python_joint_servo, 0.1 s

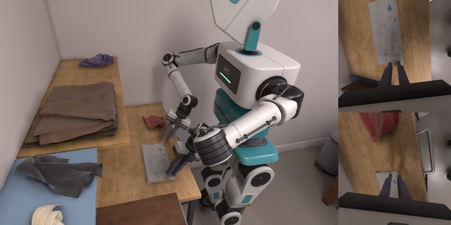R joints 70 38 -118 129 -159 79 -139, 369 -132 800, 49 2 -87, -82 36 -45, 20. L joints 83 24 -129 125 -152 73 35, 382 102 800, 49 -3 -87, -87 -5 -49, 18. Torso joints 402. Base. Camera 546 756 1575, -18 -81 -55, -98 20 3
right.servo_j([1.228, 0.655, -2.060, 2.256, -2.770, 1.372, -2.432])
right.gripper.move(0.020)
left.servo_j([1.449, 0.426, -2.253, 2.182, -2.646, 1.281, 0.614])
left.gripper.move(0.018)
torso.move(0.402)
base.move(0.000, 0.000, 0.000)

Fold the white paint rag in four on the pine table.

right.servo_j([1.287, 0.683, -1.999, 2.315, -2.598, 1.385, -2.451])
left.servo_j([1.524, 0.453, -2.200, 2.236, -2.476, 1.259, 0.547])
